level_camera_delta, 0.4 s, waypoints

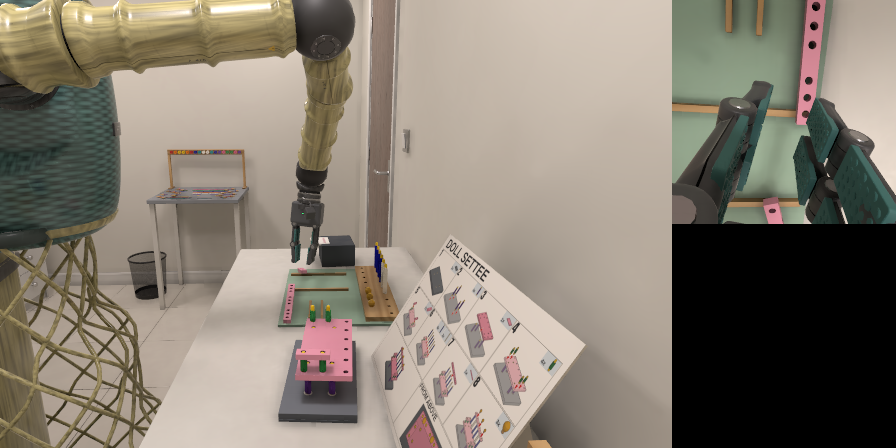R -87 377 1129, -10 99 -14, -98 -7 17, 29. Base. Camera 493, 0 25 97, 100 0 0

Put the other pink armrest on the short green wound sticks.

R484529652495447502500 B500500500
